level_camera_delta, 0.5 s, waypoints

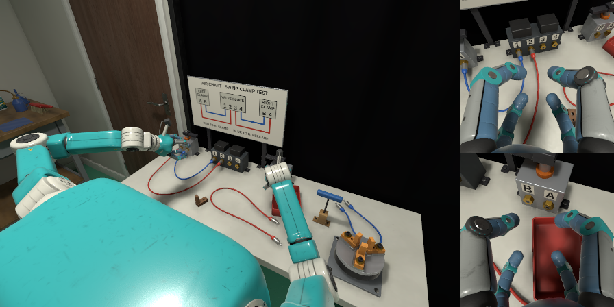R 160 601 713, 15 68 72, 58 53 -62, 58, tips 0 -36 123, 35 0 123, 0 35 123, -35 0 123. L -206 501 799, 62 54 56, 75 -61 -24, 37, tips 0 25 123, 25 0 123, 0 -25 123, -25 0 123. Base. Camera 719, -2 55 83, 100 4 0

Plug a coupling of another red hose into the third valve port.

R501511501500501500501t500500500i501500500m500501500r499500500 L500500500i500500500m500500500r500500501 B500500500
